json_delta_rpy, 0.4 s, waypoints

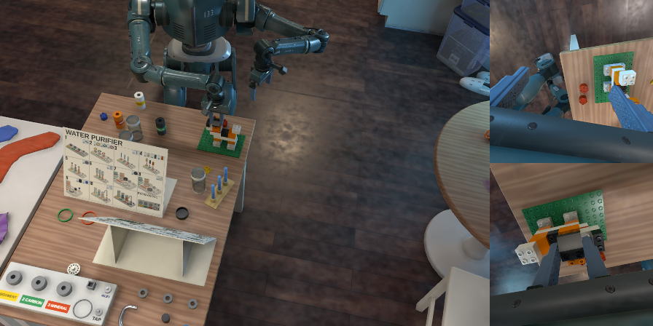R 453 98 160, 1 0 -100, -25 -97 -1, 31. L 347 277 242, 0 0 -100, 82 -57 0, 110. Base. Camera 1680 146 1567, -58 4 -81, 1 100 4

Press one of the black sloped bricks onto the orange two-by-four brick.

{"right": {"position": {"x": -0.3, "y": 0.7, "z": -2.6}, "rotation": {"roll": 0.0, "pitch": 0.0, "yaw": 0.2}, "grip": 0.00}, "left": {"position": {"x": -0.7, "y": 0.4, "z": -0.5}, "rotation": {"roll": -0.1, "pitch": -0.1, "yaw": 0.6}}, "base": {"forward": 0.0, "left": -0.1, "turn_left": 0.0}}
